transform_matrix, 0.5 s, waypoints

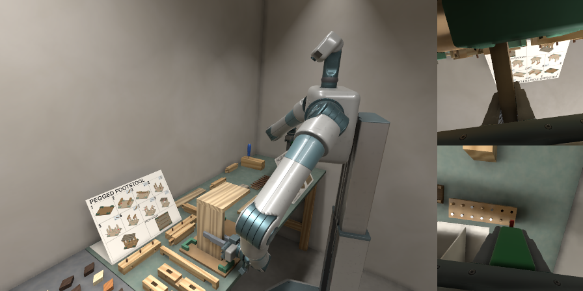R 178 -843 144, 0 -1 -100, -35 -94 0, 42. L 496 260 115, 94 -35 1, 35 94 1, 18. Base. Camera 192 1148 823, 27 -91 -31, -96 -28 1
right matrix: 0.938 -0.348 0.003 0.178 -0.348 -0.938 -0.005 -0.843 0.005 0.004 -1.000 0.144; gripper: 0.042
left matrix: 0.016 0.348 0.937 0.496 0.003 0.937 -0.349 0.260 -1.000 0.008 0.014 0.115; gripper: 0.018
base: 0.000 0.000 0.000

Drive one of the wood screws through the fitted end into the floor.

right matrix: 0.938 -0.348 0.009 0.178 -0.348 -0.938 0.002 -0.845 0.007 -0.004 -1.000 0.141; gripper: 0.032
left matrix: 0.007 0.348 0.937 0.496 -0.002 0.937 -0.348 0.259 -1.000 0.000 0.007 0.115; gripper: 0.000
